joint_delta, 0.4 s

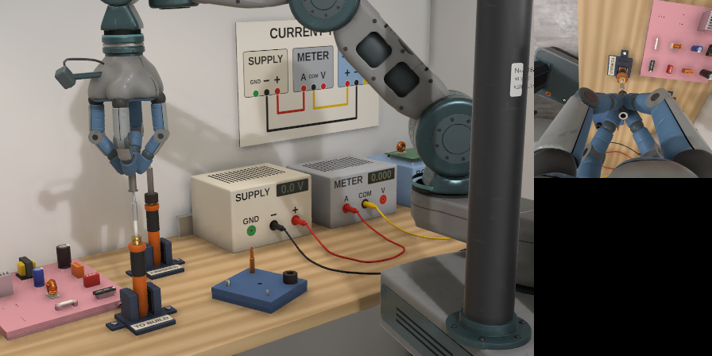R joints -17 -52 35 56 -6 88 93, 383 487 252, 0 0 -100, 95 -31 0, 5, tips 0 -12 157, 12 0 157, 0 12 158, -12 0 158. Torso joints 581. Base. Camera -683 594 477, 93 -28 -23, -29 -96 -2

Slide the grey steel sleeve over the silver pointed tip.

R521468511502536486475495t500514492i477500485m500477485r524500485 B500500500
